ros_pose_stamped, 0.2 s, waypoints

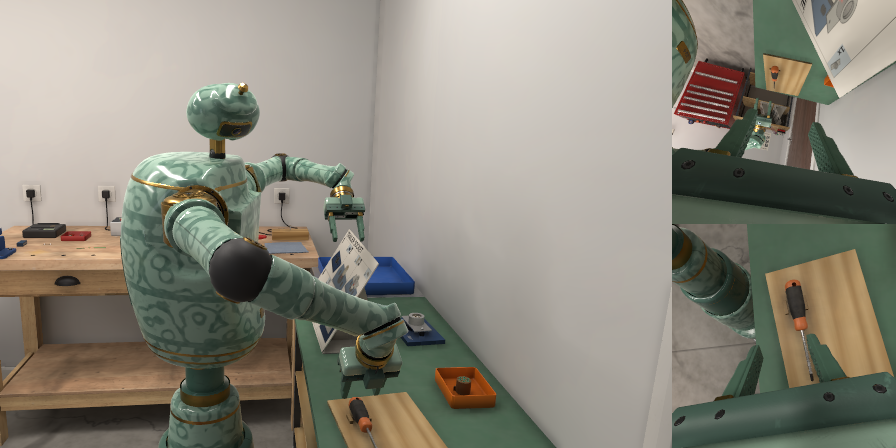R 388 -280 134, -13 48 -87, 96 27 0, 55. L 355 184 336, 16 -73 -67, 98 21 0, 65. Base. Camera 343 -1260 686, -2 98 -21, 100 2 4
right_pose: {position: {x: 0.3879, y: -0.2802, z: 0.1342}, orientation: {x: -0.585, y: -0.768, z: -0.158, w: 0.205}}
right_gripper: {position: 0.0550}
left_pose: {position: {x: 0.3550, y: 0.1838, z: 0.3356}, orientation: {x: 0.573, y: 0.711, z: -0.256, w: 0.317}}
left_gripper: {position: 0.0646}
base: {forward: 0.0000, left: 0.0000, turn_left: 0.000}

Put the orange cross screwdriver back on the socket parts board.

right_pose: {position: {x: 0.3818, y: -0.2913, z: 0.1581}, orientation: {x: -0.584, y: -0.769, z: -0.156, w: 0.208}}
left_pose: {position: {x: 0.3551, y: 0.1839, z: 0.3354}, orientation: {x: 0.573, y: 0.712, z: -0.256, w: 0.317}}
